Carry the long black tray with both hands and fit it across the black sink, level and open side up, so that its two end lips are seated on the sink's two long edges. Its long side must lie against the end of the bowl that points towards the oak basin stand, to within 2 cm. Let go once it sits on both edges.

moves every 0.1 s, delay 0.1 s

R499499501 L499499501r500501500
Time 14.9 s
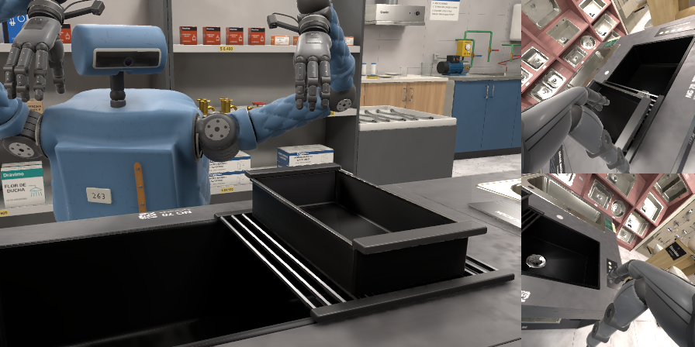C514 R404521493500600500495500400096t517487622i529606624m506607625r482607621e332498533 L525526510500600500505500600096t517513622i529394623m506393625r482393621e552529585

R503500501500499499500t500506502i499494501m500494500r501494500 L500500499499501499500t500495502i499506501m500506500r501506500
R509502501500499497500t500511502i499489501m500488500r501488500 L503501497498504499500t500489502i499511501m500512500r501512500
R521505501501497495500t500512501i499488501m500488500r501488500 L507504492497508498500i499512501m500512500r501512500
R534508501502495492500t500512500i499488500m500488500r501489500 L511508486495512496500t500489500i499512500m500512500r501512500
R542510501502494490500t500510500i499488500m500488500r501488500 L515511482493515495500t500490500i499512500m500512500r501512500
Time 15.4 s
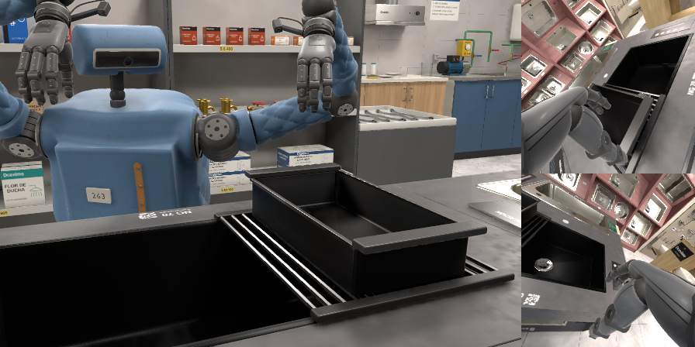C514 R411523493505600501499501400079t517499624i528594625m506595625r483594621e334499532 L527527507502600497514503599080t517502624i528406625m506405625r483406621e554532583

R545510500502494489500t500511500i499489500m500488500r501489500e521508487 L516511481493516495500t500490500i499511500m500512500r501512500
R545510501502494489500t500512500i499490500m500488500r501489500e522508488 L516510481493516495500t500489500i499511500m500512500r501512500
R545510501502494489500t500510500i500496500m500498500r500495500e523511487 L516510481492516495500t500490500i499512500m500512500r501512500
R546511500501493489500t500499500m500499500e525512487 L516511480492516495500t500491500i499512500m500512500r501512500
R546511500501493489500t500501500i500498500m500498500r500498500 L516511480493517494500t500491500i499506500m500510500r500505500
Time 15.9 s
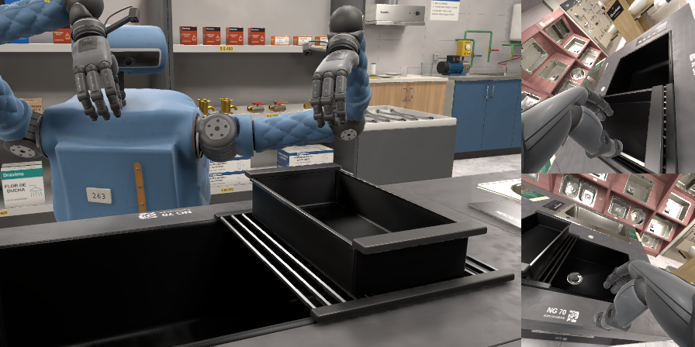C514 R440530492526596508513505401049t517515624i527579625m506581625r484580621e349504524 L538535493508598479546515587042t517485624i526427625m506426625r485427621e557548572

R545510501502494489500t500510498i499492499m500495499 L516510481493517494500t500490500i499506500m500505500r500505500
R546510501502494488500t502525495i499485497m500492498e526514490 L516510481492516495500t500500499i500502500m500501500r500504500
R546511501502493488500t500502500i500499500m500499500e525506497 L517511480492516495500t500491498i499509498m500504499r500503500
R546511500502493489500t499491501i501506501e525502502 L517511481493516495500t500497500i500501500m500502500
R545510500502494489500t499487502e529508499 L517510482492516494500t500496500m500501500
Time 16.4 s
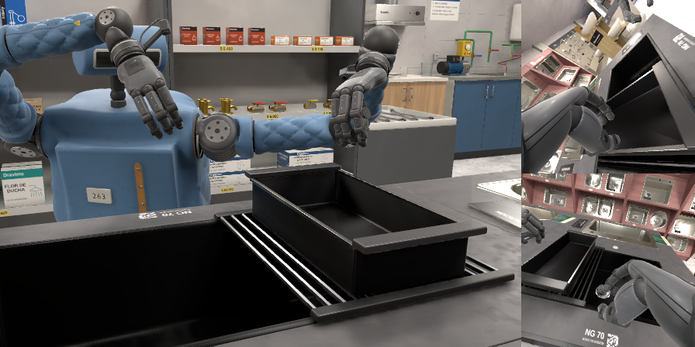C514 R467536492543589517526505404036t517522623i526574624m506576624r485578621e363509521 L548541481508593464572519566023t517475623i525436624m506434624r486432621e557547571

R545511500501494489500 L516512481492517494500t500497500i500500499m500501500
R545513499501494489500 L516514480493517495500t500499500i500499500m500499500
R545514500502494488500 L516513481493516495500
R542515501502494489500 L514513484492515495500m500499500
R536515500501495490500e527523498 L511514488493514495500
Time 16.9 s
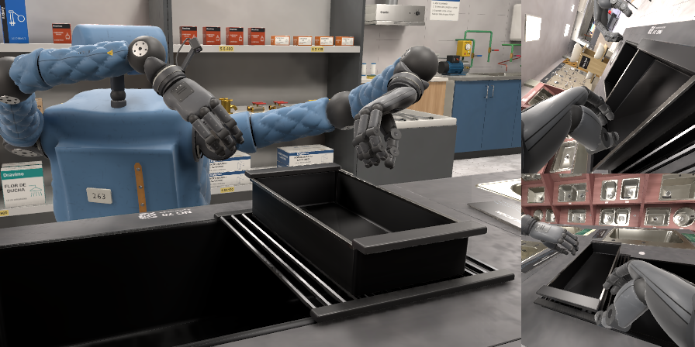C514 R490543492557579525537503407044t517516624i526577625m506577624r485578621e376518518 L556548471504587451589519541024t517473623i525433625m506433624r486432621e555538568

R526513500501496493500e519519500 L508513492495511496500
R513510501501498495500e511516497 L503508497496507497500
R504506502500499497500e504510497 L500504500
R500501502 L498500502499501499500
hold
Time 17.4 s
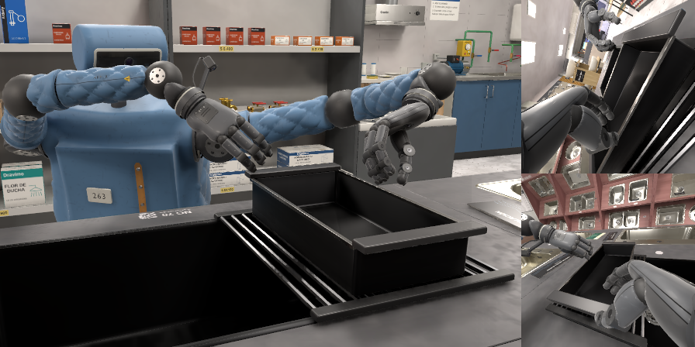C514 R501549492562573529542500409044t517516624i526577625m506577624r485578621e384526517 L559554467500583445595517527024t517473623i525433625m506433624r486432621e553536563

hold
hold
hold
hold
R498498502 L497498504
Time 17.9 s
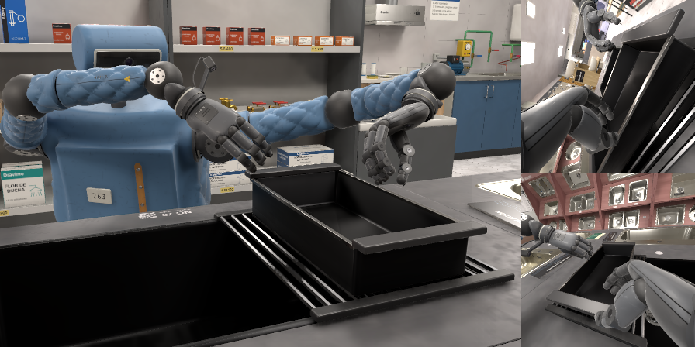C514 R501548492562573529542500409044t517516624i526577625m506577624r485578621e384526517 L559554467500583445595517526024t517473623i525433625m506433624r486432621e553536563

R497497502
hold
hold
hold
L498502502
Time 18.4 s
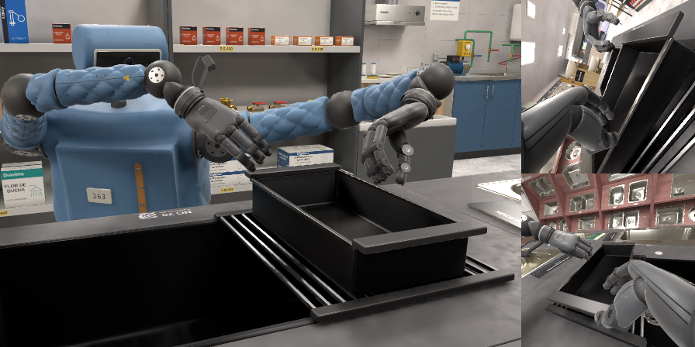C514 R500548492562573529542500409044t517516624i526577625m506577624r485578621e383526517 L559554467500583445595517526024t517473623i525433625m506433624r486432621e554537563

L497508501
L498517500501500500500
L498523501
L498525502
L498521502
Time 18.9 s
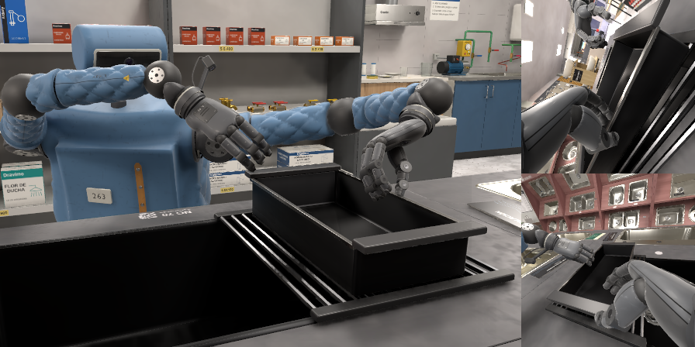C514 R500548492562573529542500409044t517516624i526577625m506577624r485578621e383526517 L558562467500584446595517527024t517473623i525433625m506433624r486432621e555541564

L498514502
L498508502
L495503501500499500500
L490500500
L482498497500498500500
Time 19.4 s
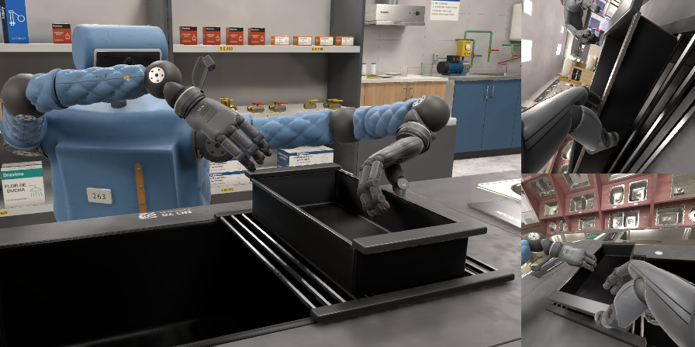C514 R500548492562573529542500409044t517516624i526577625m506577624r485578621e383526517 L557569466501584445595517527024t517473623i525433625m506433624r486432621e556547565

L477498495500498500500
L475498495500498500500
L478498496499498500500t500498500
L484498498499498500500
L491498499
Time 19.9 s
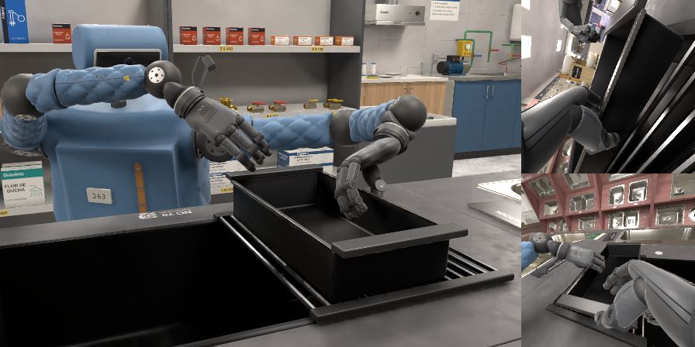C514 R500548492562573529542500409044t517516624i526577625m506577624r485578621e383526517 L547569463503584445594517531025t517475624i525433625m506433624r486432621e556548566

L500498497t500498500
L506497495
L505496497
Lt500501500
L499498502t500501500
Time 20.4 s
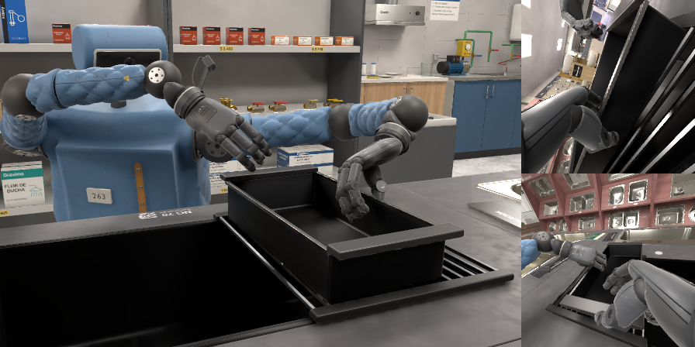C514 R500548492562573529542500409044t517516624i526577625m506577624r485578621e383526517 L548568460503584445593517531023t517473624i525433625m506433624r486432621e555544564

hold
R499499502
R500502502 L502498499
R501505502 L505498494
R501511501500501500500 L508497488
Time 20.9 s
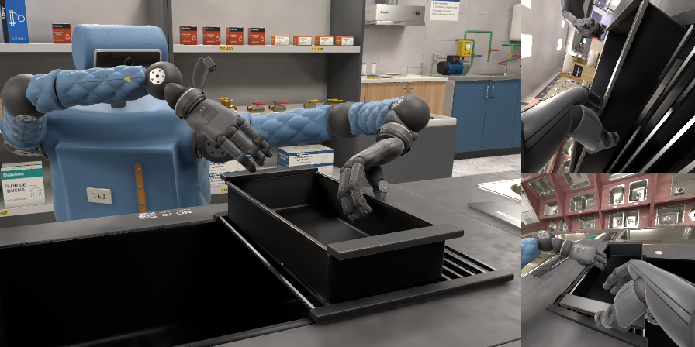C514 R501549492562573529542500409044t517516624i526577625m506577624r485578621e384527517 L549568459503584445593517531024t517474624i525433625m506433624r486432621e555542563

R500516501t500503500i500498500m500497500r500497500 L510495483500501500500t500497500i500503500m500503500r500503500
R499517501t500506500i500497500m500499500 L511495481t500495500i500505500m500505500r500505500
R499515501t500502500i500498500m500498500 L510496482t500495500r500505500e488494469
R499510502t500506500i500497500m500498500 L507497488t500495499i500503499m500501500e492501476
R499505502t500499500i500499500m500499500 L504498494t501487496i499507498m500503499e495503483
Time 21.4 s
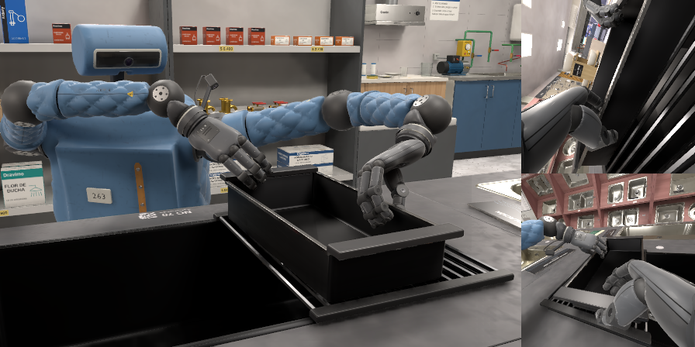C514 R502558492563573529542500409037t517521624i526574625m506575624r485575621e384529516 L555567449502584446594517530014t517468623i525438624m506437624r486438621e549536549

Rt500498500i500501500 L501497498t500497500i500502500m500501500e496501490
R498500501i500501500 Lt501494498i500504499m500503499
Lt499506502i500497501m500500501
Rt500503500i500497500m500498500r500497500 Lt500503502i500500501m500502501r500503500
Rt500505500i500495500m500495500r500494500 Lt499501502i500502501m500504501r500505500
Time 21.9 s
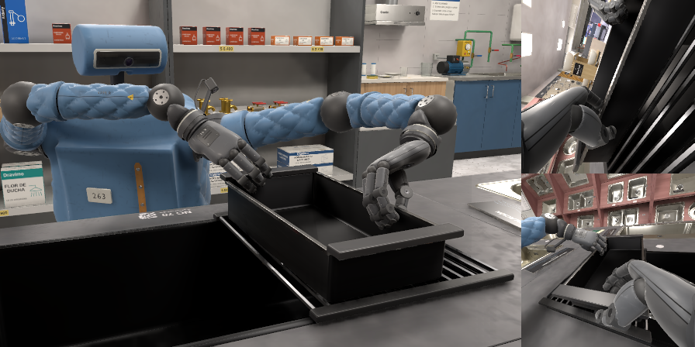C514 R501559492563573529541500409038t517520624i526574625m506574624r485575621e383530515 L556567448502584445594517530009t517465623i525440624m506439625r486439621e549536548

Rt500505500i500495500 Lt500497500m500505499r500505500
Rt500504500i500495500m500495500r500494500 Lt500494500i500505500m500506500r500506500
Rt500504500i500495500m500495500r500494500 Lt500495500i499505500m500506500r501506500
Rt500499500i500499500m500495500r501494500 Lt500497500i500505500m500503500
Rt500507498i500496498m500499499 Lt502487495i499507497m500503498r500503499
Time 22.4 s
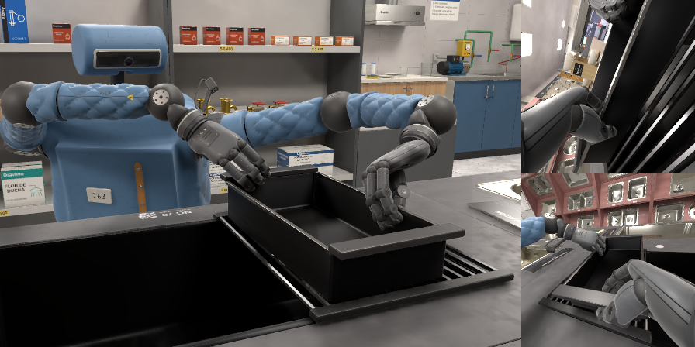C514 R501559492563573528541500409028t517524624i525569625m506568625r486566621e383530515 L555567448502584445594517530000t517462624i524445625m506445626r487445622e549536548

Rt502522493i499488496m500495497r500496499 Lt504473487i499514493m500507495r500506498
Rt504535487i498481494m500492496r500494498 Lt506463479i498520489m500510494r501507497
Rt504537485i498479493m500490496r501493498 Lt505465480m500510494
Li498521489m500511494r501508496
R499496501i498479493m500490497 L498495502499500500500
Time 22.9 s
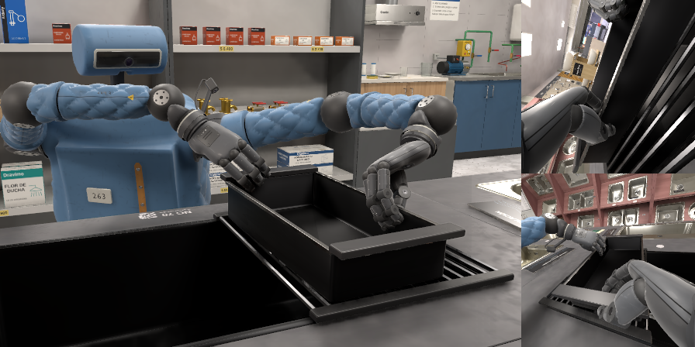C514 R501559492563573529542500409025t516526623i525567624m506567624r486564621e383530515 L556567448503584445594517530000t516459623i524446624m506446624r487446622e549536548

R499493502499500500500t505536485 L498493502499500501500i498521490
R499488502498500501500 L498488502498500502500
R498485502497500502500 L497484502497500502500e500503496
R498486502 L497485502497500502500e500504496
R499490502498500501500 L498488502498500502500e499504495
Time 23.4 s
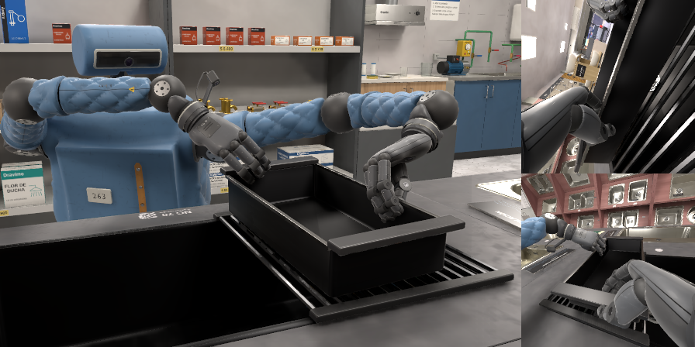C514 R501555492561575527542498409025t517526623i525567624m506567625r486564622e384528516 L555563448501582443594520529000t516459623i524447625m506446624r487445622e549536548

R499494501 Le498501496
hold
L498496502
hold
R497498501 L497497501
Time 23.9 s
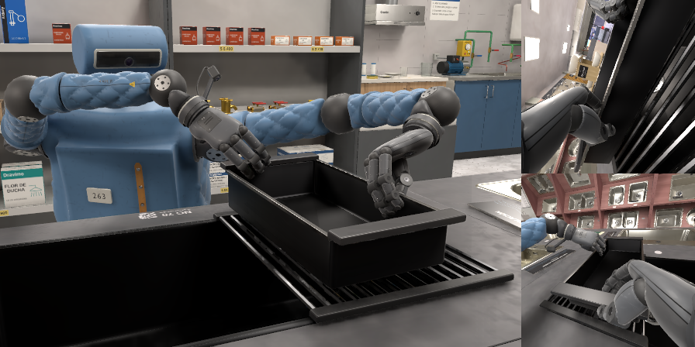C514 R501553492561575526542498409025t517526623i525567624m506567625r486564622e385527517 L555562448500582443593521529000t516459623i524447625m506446624r487445622e549537547

R492498499499501500500 L491497499
R483498496 L482497496498499500500t507465481e502505498
R469498490e475497491 L469497490498500501500e501507498
R458499485499501501500 L458497485e498503494
R452497484 L451496483e495496490
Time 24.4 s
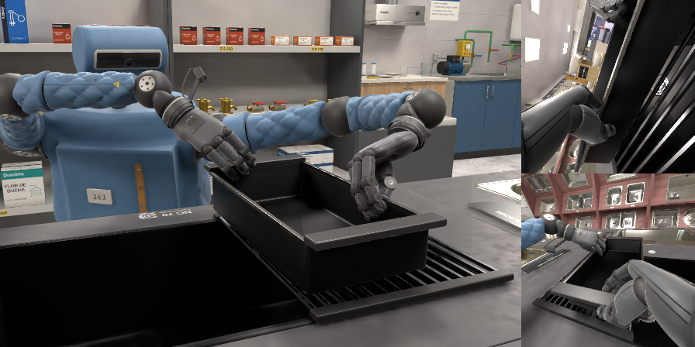C514 R490553487561576524540497408025t517526623i525567624m506567625r486564622e373524514 L543562442499581442593522528000t516459623i524447625m506446624r487445622e549538547

R451499484 L448497482498501500500e493496487
R450499482499501501500 L448497481
R450499483 L449498481499501501500e489498480
R450499483 L449498481
R451499482499501501500 L449499481498501501500
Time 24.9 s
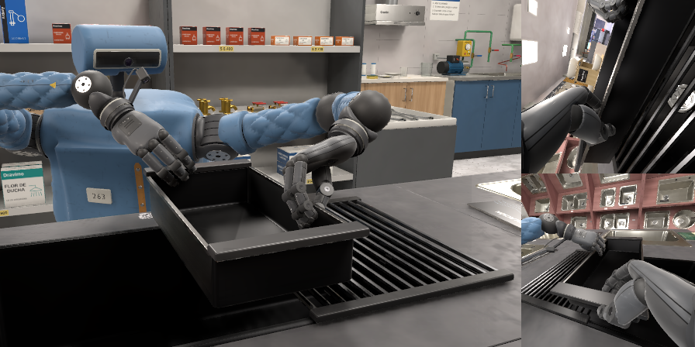C514 R465554478561576523539497408025t517527623i525568624m506567625r486564622e353525510 L518562432498581442594522527000t516459623i524447625m506446624r487445622e545536541

R451500483e462510500 L449498481
R451500483e463509503 L449498482e480496473
R450500482m500489495r501492497 L449499482499500501500e478498472
R449501482499501500500 L449500482t507466481i498520490r501510495
R449503482 L449501482
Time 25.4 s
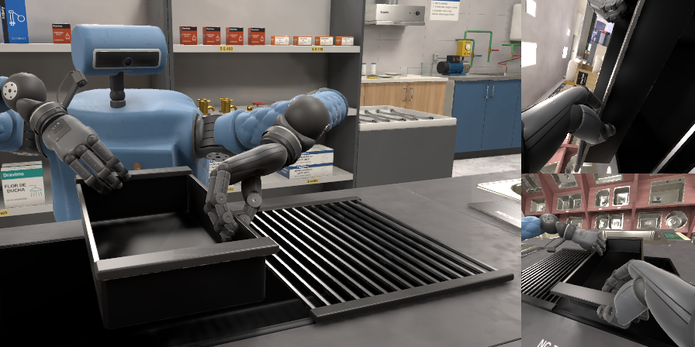C514 R438555467560577522538496408025t517526623i525567624m506567625r486564621e331530511 L491563421496581441594523525000t516459623i524447625m506446624r487445622e536532529

R451503483 L450502482e472502472
R455505484500500501500 L455504484
R462506486 L463505488
R474506491 L474504492
R484503496 L484502496
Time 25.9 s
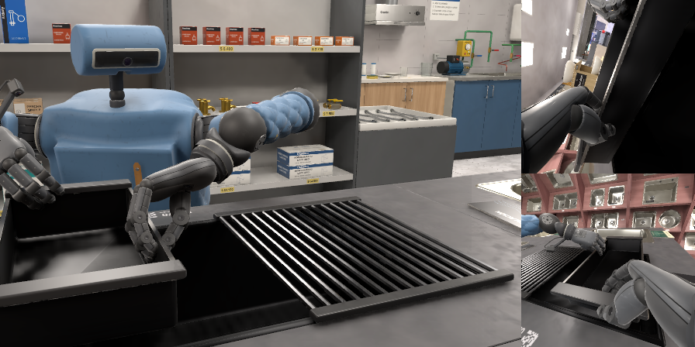C514 R414559458560577522538496407025t517526623i525567624m506567624r486564621e313540515 L466567411496581441594523525000t517460623i524447625m506446624r487445622e520531515

R493500499 L493499500
hold
hold
hold
hold
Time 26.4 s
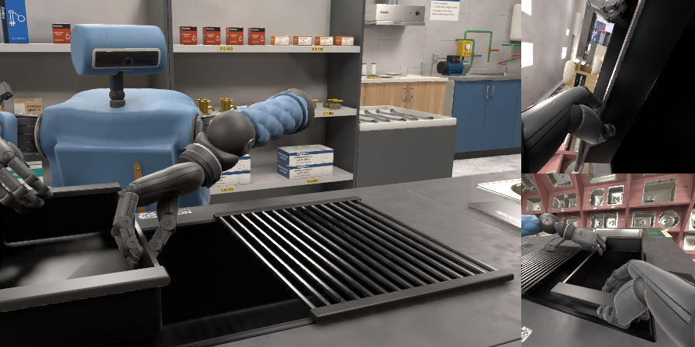C514 R412559457560577522538497407025t517526623i525567624m506567624r486564621e312541516 L464567411496580441594523525000t517460623i524447625m506446624r487445622e519532514

hold
R501498502 L501497501
L501496501
R501498501
hold
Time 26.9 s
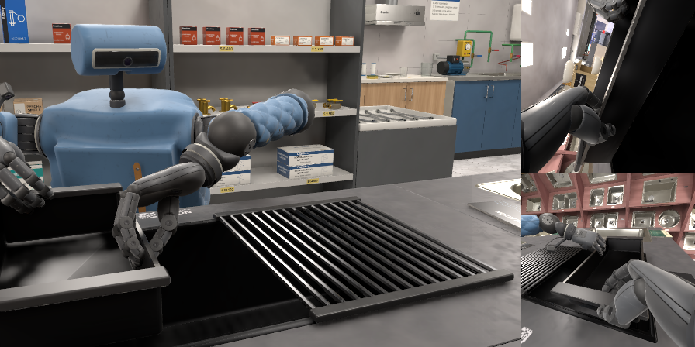C514 R412559457560577522538497407025t517526623i525567624m506567624r486564621e312541516 L464567410496581441594523525000t517460623i524447625m506446624r487445622e519532514

hold
R499498502
R499499502 L500499502
R500501501501500500500 L500501502
R500504500 L501503501500499500500
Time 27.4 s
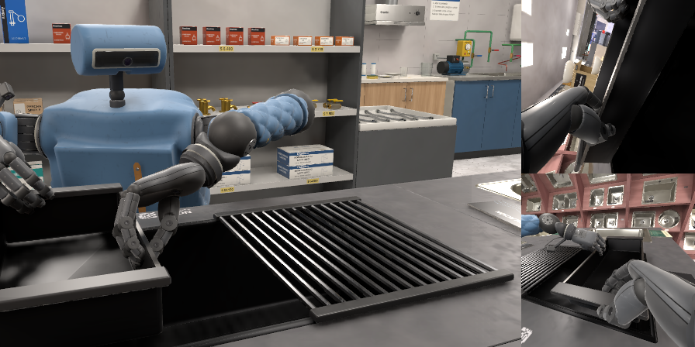C514 R413559457560577522538497407025t517526623i525567624m506567624r486564621e312541516 L464568411496580441594523525000t517460623i524447625m506446624r487445622e519532514

R500506501e501502499 L500506501
R499510502 L499509502
R498514502 L499513502
R497518501 L498517501
R497522500 L497520500
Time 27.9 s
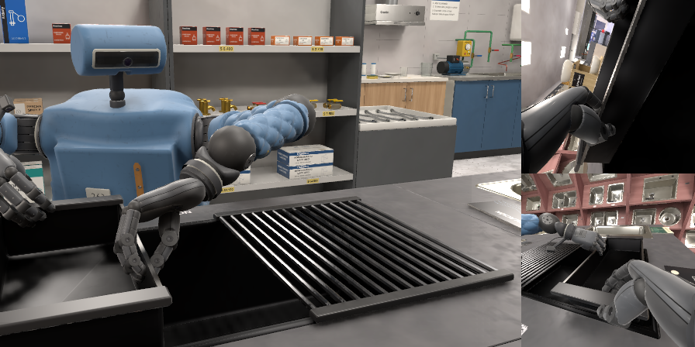C514 R412566457561576523538497407024t517526623i525567624m506567624r486564621e312543515 L464574410497581441594522525000t517460623i524447625m506446624r487445622e519534513

R496522500 L497520500
R496519501 L497518501
R497514501 L498514501t507466482i498519490r501511494
R498511501 L499509501
R499507501 L499506501
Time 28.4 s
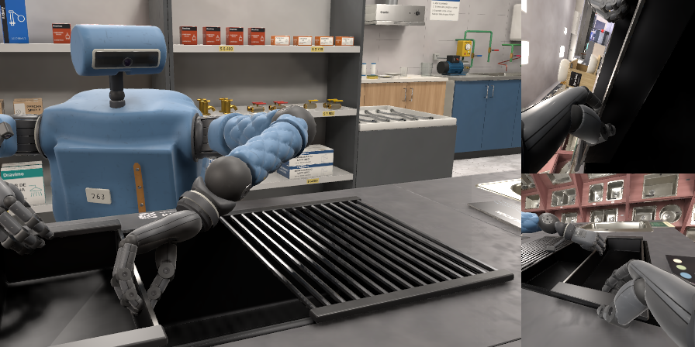C514 R411578456561576523538497407024t517526623i525567624m506567624r486564621e310550515 L463586410497581441594522526000t517460623i524447624m506446624r487445622e519540512

R499504502e501501499 L499503502
Re503501498
R500503502 L500499501
Rt503535486
hold
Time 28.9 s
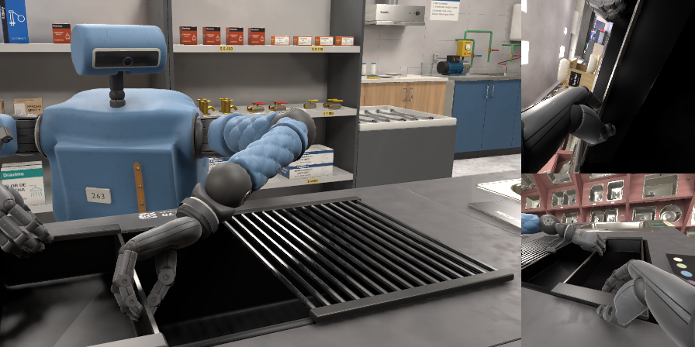C514 R411578456561576522538497408024t518527623i525568625m506567624r486564621e310550516 L463587410497581441594522525000t517460623i524447624m506446624r487445621e519541511

hold
R500498501
hold
hold
hold
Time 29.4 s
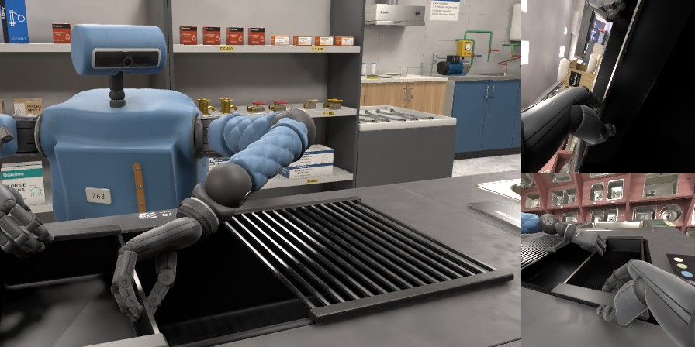C514 R411578456560576523538498408025t517526623i525567624m506567624r486564621e310550515 L463587410497581441594522526000t517460623i524447624m506446624r487445621e519541511

hold
hold
hold
hold
hold
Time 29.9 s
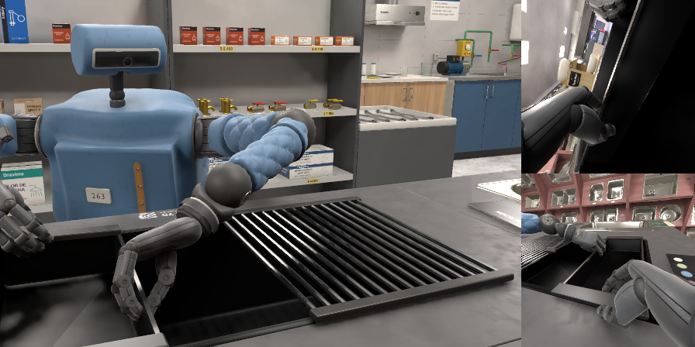C514 R411578456560576523538498408025t517526623i525567624m506567624r486564621e310550515 L463587410497581441594522526000t517460623i524447624m506446624r487445621e519541511

R500500502500500500500t501519495i499489497m500494498r500496499 L500499501500500500500t503482493i499510496m500506497r500505498
R499502502t500501500i500499500m500499500r500499500 Lt500499500i500501500m500501500r500501500
R499503502t500499500i500501500m500501500r500501500 Lt500501500i500499500m500499500r500499500
Rt500498500i500501500m500501500r500501500 Lt500501500i500499500m500498500r500498500
Rt499497500i500501500m500501499r500502499 L499499502t500501499i500498499m500498499r500498499
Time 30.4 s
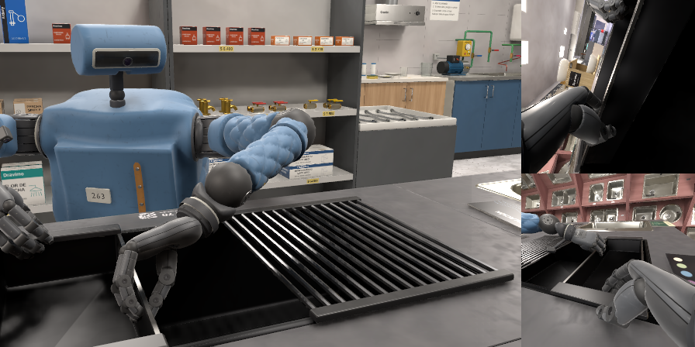C514 R411578456561576523538497408028t519526623i526570625m506570625r486566622e310550515 L463587410497581441594522525001t516462624i524445625m506444625r487444622e519541511

Rt498496500i500501500m500502499r500502499 Lt500502499i500497499m500497499r500497499
Rt498492500i500505499m500505499r499509499 Lt501507500i501492500m500494500r499494500
Rt497491501m500505500r499507500 Li501494500
Ri500503500m500502500 Li500496501r500497500
R500502502500500500500t496492501i500499500m500499500 Lt500501500
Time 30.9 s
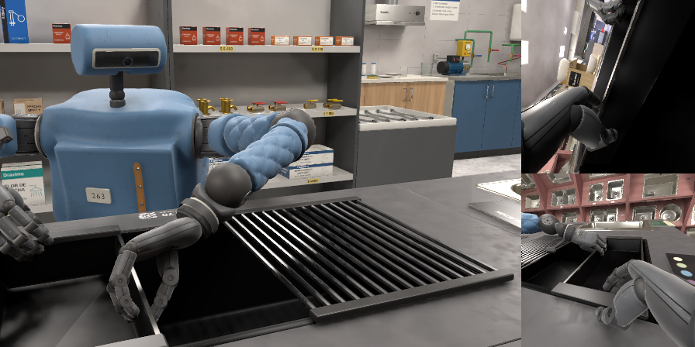C514 R411578456561576523538497407037t519522623i526575624m506575624r485574621e310550515 L463587410497581441594522526015t517469623i525438624m506438624r486437621e519541511

R500497502t496486500i500505500m500505500r499506500 L500493501t500505500i500495500m500494500r500495500
R500489503t496479499i501510500m500511500r499512500 L500485501t500511500i501490500m500489500r499490500
R501475502t497479499i501511500m500511500 L499473502t500513500i501488500m500488500r499490500
R501461502t500494500 L499461503i501491500r499491500
R501454502t502504501i500502500 L499454506m500496500
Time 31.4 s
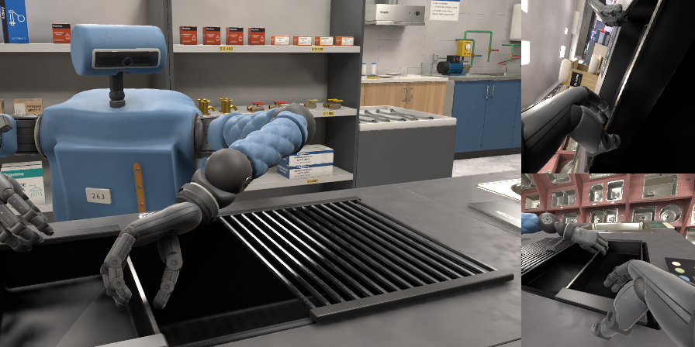C514 R411571456561576523538498407068t515501623i527585624m506585624r484585621e310548515 L463579410497581441594523526037t517480623i526427625m506426625r485427621e519539512

R501452502t502507501e509479499 L497452510
R501457501e510480499 L496457511
R500466501e509485499 L496467510
R500479501 L497479508
R500491501
